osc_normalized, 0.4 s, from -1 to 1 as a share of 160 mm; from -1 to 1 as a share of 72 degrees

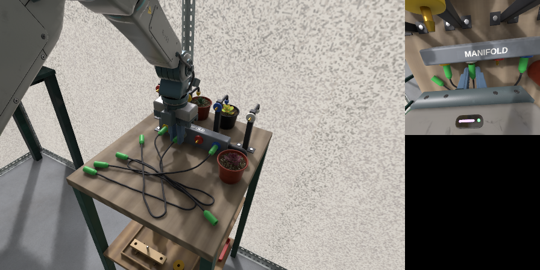R 668 -40 37, 5 -2 -100, -26 -96 0, 14. Camera 136 -207 477, 78 14 -61, 22 -97 6

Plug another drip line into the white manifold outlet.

[0.060, -0.015, 0.002, 0.000, -0.012, 0.000, 1.00]
